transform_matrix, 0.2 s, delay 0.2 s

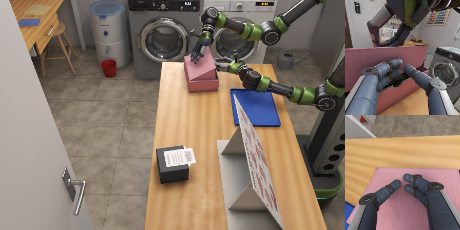R 729 -40 122, 40 40 -83, 29 -91 -30, 4, tips 0 -11 146, 12 10 147, -12 10 146. L 624 -57 102, 88 -48 -5, -47 -88 4, 3, tips 0 11 145, 12 -9 146, -12 -10 146. Base. Camera 794 1318 1025, 3 -72 -69, -100 -4 0
right matrix: 0.871 0.290 0.396 0.729 0.118 -0.908 0.403 -0.040 0.476 -0.304 -0.825 0.122; gripper: 0.004; thumb: 0.000 -0.011 0.146; index: 0.012 0.010 0.147; middle: -0.012 0.010 0.146
left matrix: 0.069 -0.474 0.878 0.624 0.013 -0.880 -0.476 -0.057 0.998 0.044 -0.055 0.102; gripper: 0.003; thumb: 0.000 0.011 0.145; index: 0.012 -0.009 0.146; middle: -0.012 -0.010 0.146
base: 0.000 0.000 0.000

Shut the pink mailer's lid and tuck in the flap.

right matrix: 0.874 0.288 0.392 0.722 0.119 -0.908 0.402 -0.041 0.472 -0.305 -0.827 0.109
left matrix: 0.070 -0.474 0.878 0.617 0.013 -0.879 -0.476 -0.058 0.997 0.044 -0.055 0.098; gripper: 0.005; index: 0.012 -0.010 0.147; middle: -0.012 -0.012 0.147
